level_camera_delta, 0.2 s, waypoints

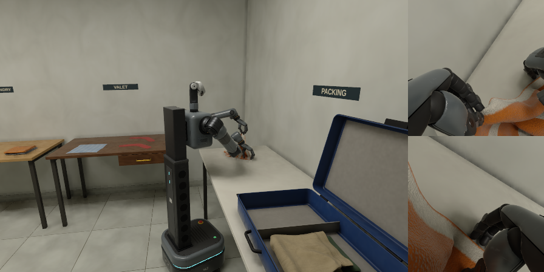R 382 706 1978, -1 100 0, 97 2 -25, 47, tips 16 15 124, 26 78 125, 6 79 125, -15 77 121. L 358 523 2156, -2 100 2, -95 -2 31, 0, tips 18 -45 120, 25 -60 125, 6 -60 125, -13 -52 121. Base. Camera 723, 0 25 97, 100 2 0

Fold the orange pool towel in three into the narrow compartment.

R498504500499500499466t503530493i499483497m500491498r500497500 L501500500500500500500t503474486i498522490m500514494r500500500 B500500500
